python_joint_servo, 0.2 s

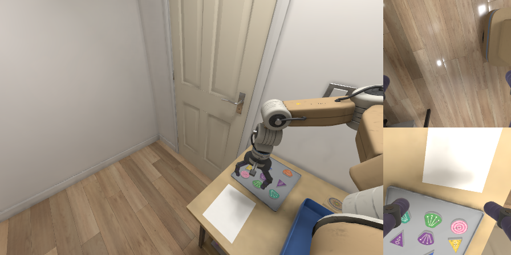R joints 109 72 -123 118 -73 -3 110, 289 -433 158, 0 0 -100, 91 41 0, 84, tips 0 -51 146, 0 50 147. L joints 131 23 78 107 71 33 -140, 136 615 339, 0 0 -100, 0 -100 0, 126, tips 0 75 146, 0 -74 147. Torso joints 549. Base. Head -30 35. Camera 94 -44 675, 71 -41 -58, -50 -87 0
right.servo_j([1.897, 1.256, -2.149, 2.063, -1.277, -0.046, 1.919])
right.gripper.move(0.084)
right.move_thumb(0.000, -0.051, 0.146)
right.move_index(0.000, 0.050, 0.147)
left.servo_j([2.287, 0.408, 1.368, 1.869, 1.247, 0.571, -2.439])
left.gripper.move(0.126)
left.move_thumb(0.000, 0.075, 0.146)
left.move_index(0.000, -0.074, 0.147)
torso.move(0.549)
base.move(0.000, 0.000, 0.000)
head.move(-0.521, 0.612)

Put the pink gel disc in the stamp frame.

right.servo_j([1.854, 1.242, -2.160, 1.959, -1.228, -0.043, 1.832])
right.gripper.move(0.065)
right.move_thumb(0.000, -0.039, 0.146)
right.move_index(0.000, 0.038, 0.147)
base.move(0.000, 0.000, 0.001)
